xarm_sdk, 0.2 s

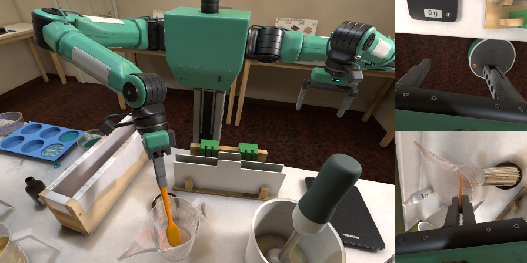R 689 19 197, 39 25 -89, -73 -51 -46, 6. L 348 418 252, 0 0 -100, -10 -99 0, 110. Base. Camera 971 159 582, -77 -16 -61, -22 98 2
right.set_servo_cartesian([689.1, 19.0, 196.8, -152.5, -0.8, -55.5])
right.set_gripper_position(48)
left.set_servo_cartesian([347.9, 417.9, 251.7, 179.8, 0.0, -6.0])
left.set_gripper_position(850)
base.move(0.0, 0.0, 0.0)

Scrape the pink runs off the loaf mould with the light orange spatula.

right.set_servo_cartesian([688.6, 18.0, 174.8, -152.5, -0.8, -55.5])
right.set_gripper_position(0)
left.set_servo_cartesian([348.0, 417.5, 251.8, 179.9, 0.0, -6.0])
base.move(0.1, -0.1, 0.0)
